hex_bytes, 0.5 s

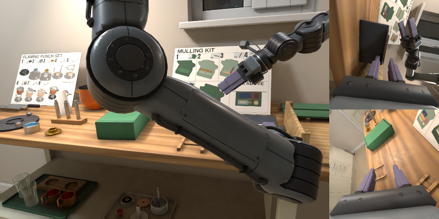R 186 183 778, -80 59 11, 41 39 83, 50. L 252 258 578, 32 0 95, 0 -100 0, 26. Base. Camera 336, -2 30 95, 100 6 0

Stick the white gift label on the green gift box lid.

8008008008008008007837FE8027FD800800800C34800800800
